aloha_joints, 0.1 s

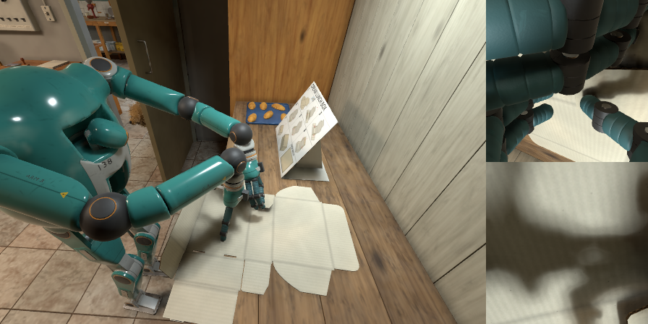R joints 75 24 -57 63 68 -91 -27, 545 -64 9, 0 1 -100, 24 97 1, 126, tips 0 -88 137, 12 85 140, -12 84 140. L joints 71 22 -48 62 64 -63 -54, 628 -23 43, 34 -44 -83, 21 90 -39, 24, tips 0 21 146, 12 -20 147, -12 -20 147. Torso joints 486. Base. Camera 614 -509 599, -8 78 -62, 99 11 2
[1.232, 0.388, -0.833, 1.089, 1.114, -1.098, -0.940, 0.19, 0.000, 0.021, 0.146, 0.012, -0.020, 0.147, -0.012, -0.020, 0.147, 1.310, 0.422, -0.996, 1.100, 1.186, -1.592, -0.475, 1.00, 0.000, -0.088, 0.137, 0.012, 0.085, 0.140, -0.012, 0.084, 0.140, 0.486, 0.000, 0.000, 0.000]

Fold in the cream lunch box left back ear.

[1.242, 0.407, -0.823, 1.104, 1.123, -1.119, -0.936, 0.19, 0.000, 0.021, 0.145, 0.012, -0.020, 0.147, -0.012, -0.020, 0.147, 1.308, 0.411, -1.006, 1.075, 1.181, -1.585, -0.487, 1.00, 0.000, -0.077, 0.143, 0.012, 0.078, 0.143, -0.012, 0.078, 0.143, 0.485, 0.000, 0.000, 0.000]
